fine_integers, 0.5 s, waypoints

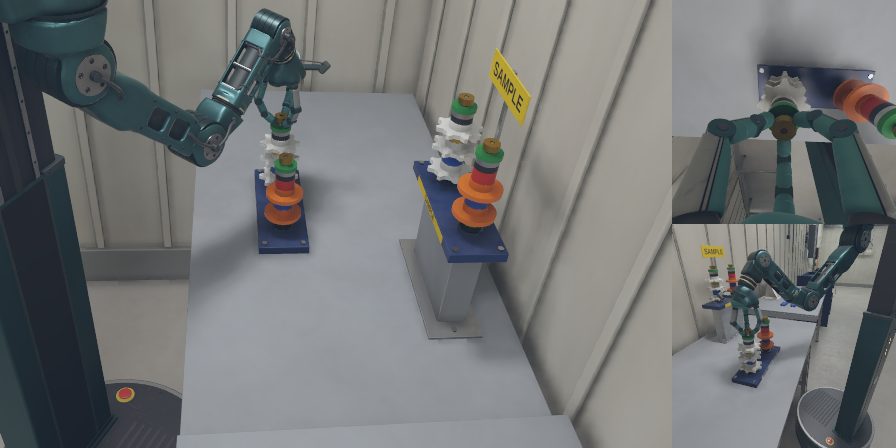R 196 519 211, 0 0 -100, 1 -100 0, 27, tips 0 -22 153, 19 11 153, -18 11 152. Base. Camera 728 -744 995, -22 75 -62, 93 35 9
19569,51862,21104,-31385,-125,-31,2731,0,-2222,15259,1936,1118,15289,-1843,1064,15247,0,0,0

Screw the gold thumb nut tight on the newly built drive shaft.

19634,51894,21346,-30932,-5366,35,4834,0,-3283,15261,2779,1642,15291,-2839,1620,15255,48,-1,5
